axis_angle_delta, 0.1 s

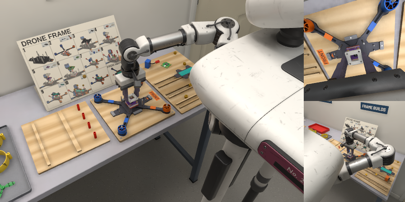R 627 112 71, 0 0 -100, -1 100 0, 40. Base. Camera -48 486 800, 58 -41 -70, -56 -83 2

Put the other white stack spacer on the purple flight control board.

position: 0.1 0.0 -0.3; gripper: 3.2
